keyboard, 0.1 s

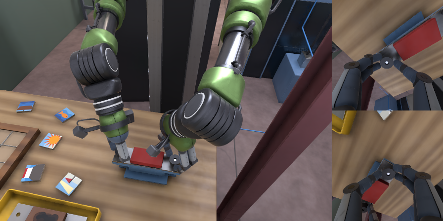R -104 481 301, -1 100 0, -46 -1 89, 25, tips 0 -21 145, 12 20 147, -12 22 147. L 40 481 281, 1 100 0, -64 1 77, 25, tips 0 21 145, 12 -21 147, -12 -21 147. Base. Camera 558, 3 73 68, 100 -4 0

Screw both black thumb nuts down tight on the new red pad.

R> r1 w1 q11 z3 L> r1 q11 z4
